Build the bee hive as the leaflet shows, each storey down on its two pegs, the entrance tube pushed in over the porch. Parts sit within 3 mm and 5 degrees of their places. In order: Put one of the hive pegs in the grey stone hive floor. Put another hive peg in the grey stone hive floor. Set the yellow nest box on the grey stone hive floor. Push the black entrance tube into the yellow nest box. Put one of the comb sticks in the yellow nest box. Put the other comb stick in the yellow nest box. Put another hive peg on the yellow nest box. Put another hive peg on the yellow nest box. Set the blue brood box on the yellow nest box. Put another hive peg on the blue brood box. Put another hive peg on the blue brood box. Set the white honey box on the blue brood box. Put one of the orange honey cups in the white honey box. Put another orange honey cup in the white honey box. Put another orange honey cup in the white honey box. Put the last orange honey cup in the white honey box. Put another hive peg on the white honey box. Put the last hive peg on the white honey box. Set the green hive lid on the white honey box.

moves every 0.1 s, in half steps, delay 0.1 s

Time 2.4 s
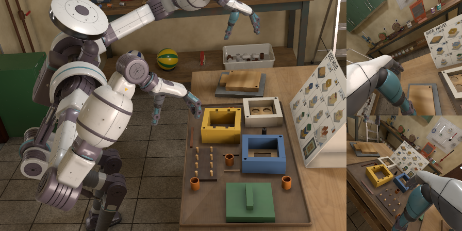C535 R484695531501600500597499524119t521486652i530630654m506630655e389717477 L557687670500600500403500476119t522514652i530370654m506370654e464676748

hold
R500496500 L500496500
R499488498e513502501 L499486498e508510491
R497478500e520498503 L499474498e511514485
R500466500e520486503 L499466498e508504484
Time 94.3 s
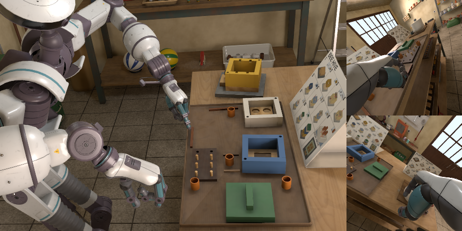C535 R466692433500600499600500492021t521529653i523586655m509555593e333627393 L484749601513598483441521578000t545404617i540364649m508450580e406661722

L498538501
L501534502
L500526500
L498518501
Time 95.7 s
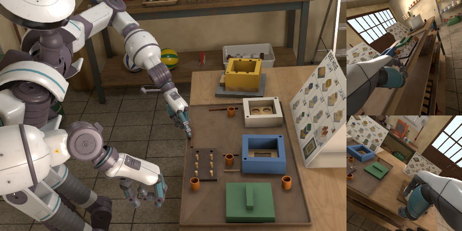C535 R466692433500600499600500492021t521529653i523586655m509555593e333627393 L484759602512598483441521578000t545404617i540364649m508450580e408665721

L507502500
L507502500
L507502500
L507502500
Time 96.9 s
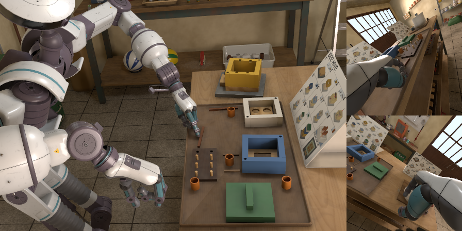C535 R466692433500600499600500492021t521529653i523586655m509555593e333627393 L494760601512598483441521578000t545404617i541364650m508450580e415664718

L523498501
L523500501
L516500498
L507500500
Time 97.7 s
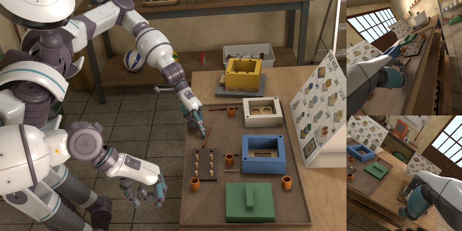C535 R466692433500600499600500492021t521529653i523586655m509555593e333627393 L498759601512598483441521578000t545404617i540364650m508450580e419664717

L496468501
L497452500
L497444500
L499452498
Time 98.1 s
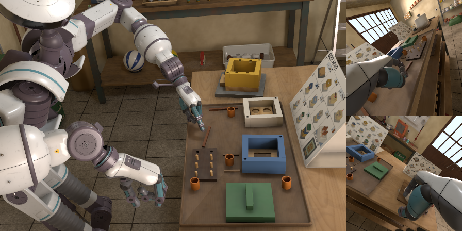C535 R466692433500600499600500492021t521529653i523586655m509555593e333627393 L498750601513598483441521578000t545404617i540364650m508450580e416660718

L500468500
L500486500
L500496500
hold
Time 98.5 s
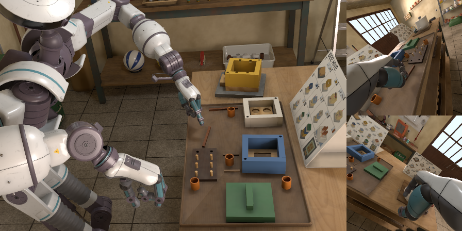C535 R466692433500600499600500492021t521529653i523586655m509555593e333627393 L497746601512598483441521578000t545404617i540364650m508450580e415658719

hold
Lt500502502i499500500
Lt498519518i494501501m500500502
Lt491557538i490504503m501498506
Lt482589534i486506503m501498509
Lt483581518m501499507
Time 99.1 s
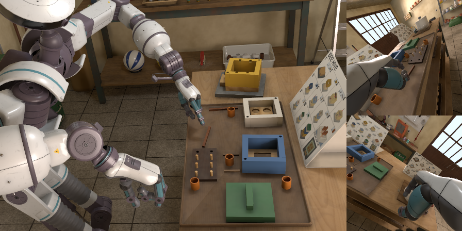C535 R466692433500600499600500492021t521529653i523586655m509555593e333627393 L497746601512598483441521578009t541436646i533365651m508449584e415658719

Lt485556500i492504501m500498506
Lt491530495i495501500m500497505
Li497501500
Lt498507498
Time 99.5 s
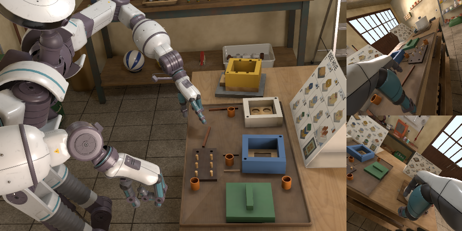C535 R466692433500600499600500492021t521529653i523586655m509555593e333627393 L497746601512598483441521578081t522509653i522370653m509446592e415658719

L504500495501498502500t500494501i500503501
L509500486501492502500t500489501i500506502
L516502478502484503500t500486501i500509502
L518504474505478506500t500488500i500511501e535520484
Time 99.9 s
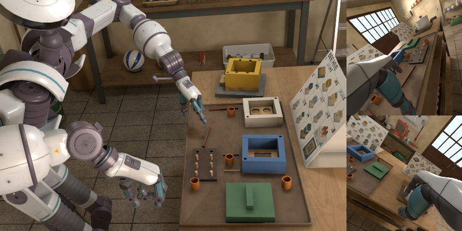C535 R466692433500600499600500492021t521529653i523586655m509555593e333627393 L499746599512598485437519575074t522504653i522374654m509445593e418660717

L519504471505472506500t500490500i500511500e540522480
L517504473505468506500t500490500i500510500
L515504474506468508500t500491497i500510500
L515504477506468508500t501489490i500510497
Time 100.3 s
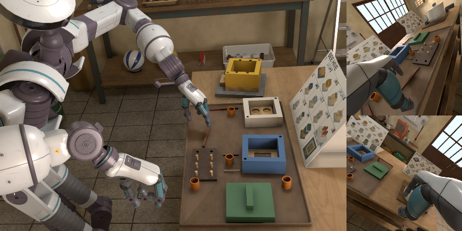C535 R466692433500600499600500492021t521529653i523586655m509555593e333627393 L503747594508599490422513561053t522491653i522389655m509445593e427665713

L516502478508468507500t502489484i500510492
L517504475508468507500t502491483i501509487
L517504473508470507500t501494489i502509484e559512462
L519504471506472505500t501493495i503509488e559508459
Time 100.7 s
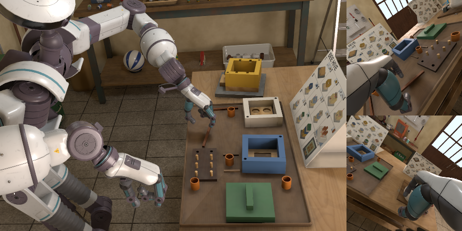C535 R466692433500600499600500492021t521529653i523586655m509555593e333627393 L506747589503600496409505541032t524477636i523403644m509445593e438669706

L517504473506478505500t500491498i502509493
L513502478504486505500t500490499i501510498
L509500486501492502500t500494500i501510500
L504500495t500497500i500505500
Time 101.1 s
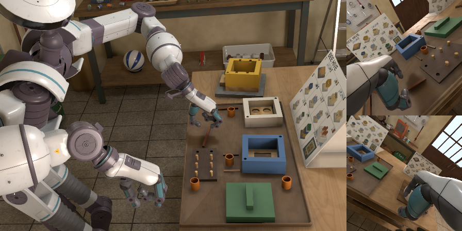C535 R466692433500600499600500492021t521529653i523586655m509555593e333627393 L509748583500600499404500527016t524467633i525415635m509445593e447670699

Lt500496500i500505500
Lt500504499i500501499m500500499
L500500500t501501499i501504499m500500497
Lt500501500i500501500m500501500
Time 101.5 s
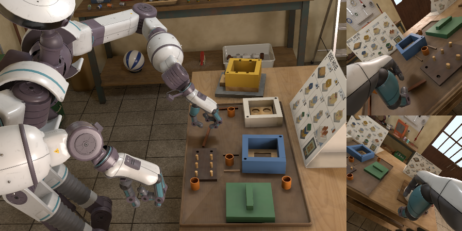C535 R466692433500600499600500492021t521529653i523586655m509555593e333627393 L510748583500600499404500526013t524466633i526420635m509445593e447670699

Lt500497501m500500501
Lt500496501
Lt500499500i500501500
L500510500501500502500i500501500
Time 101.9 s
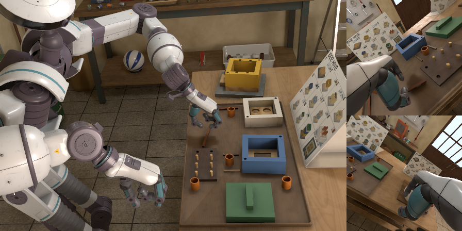C535 R466692433500600499600500492021t521529653i523586655m509555593e333627393 L510748583500600499404500526010t525464634i526421635m509446593e447670699

L500530500503500500500i500501500
L499544498t500497499i500502499m500500499
L499548498t500499500i500499500m500501500
L500542500t500499500i500501500m500501500e502518493
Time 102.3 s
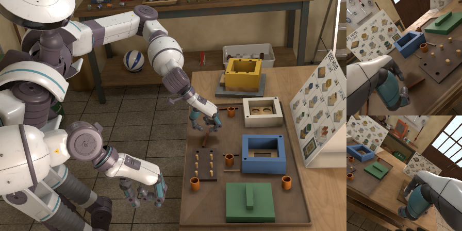C535 R466692433500600499600500492021t521529653i523586655m509555593e333627393 L510755583500600500403500526008t524463633i526423635m509445593e447675698

L500530500500500500500t500499501i500499501m500500501
L500516500t500499500
hold
hold
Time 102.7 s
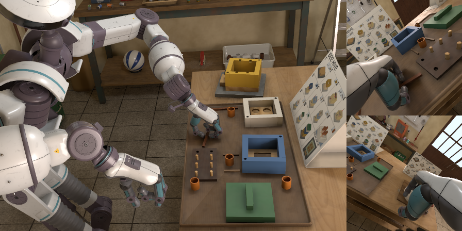C535 R466692433500600499600500492021t521529653i523586655m509555593e333627393 L510761583500600501404499526008t525462633i526422635m509446593e448677697

Lt500498500i500502500
Lt499495500i500505500
hold
Lt500496500i501505500
Lt500497500i500505500
